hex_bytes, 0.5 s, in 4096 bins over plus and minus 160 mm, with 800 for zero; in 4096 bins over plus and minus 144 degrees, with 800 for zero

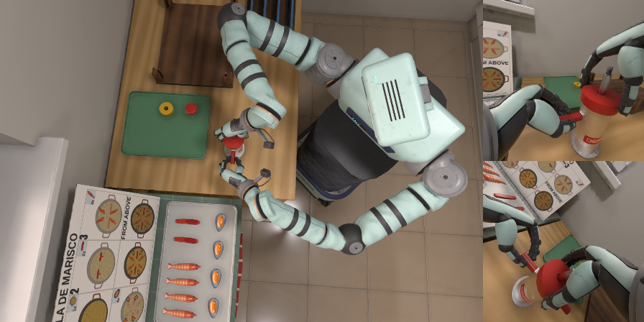R -27 925 273, 1 100 2, -100 1 -6, 66, tips 12 0 105, 20 79 106, 6 79 105. L -31 966 211, 3 62 79, 100 4 -7, 9, tips 13 -27 104, 17 -48 105, 4 -48 105. Base. Camera 1067, 0 98 21, 100 0 0

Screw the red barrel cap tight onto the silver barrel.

7FB80472D7F98136444098037CB7F68007607FC7FB75E801800800800800800800FFF7F180680C800800800800800800800800800
